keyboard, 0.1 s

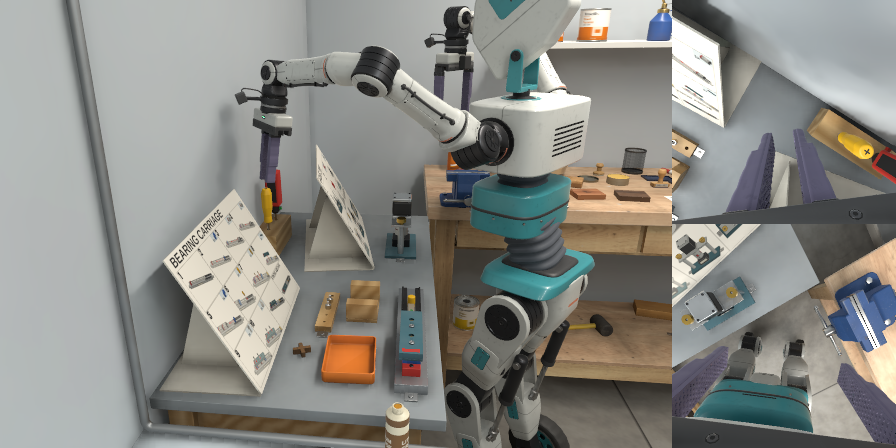R 342 236 1604, 0 100 0, 71 0 70, 128. L -183 356 1335, -14 99 -3, -54 -5 84, 23. Base. Camera 623, -1 34 94, 100 2 0

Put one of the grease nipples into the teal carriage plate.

L> s1 B 0 0 3.4
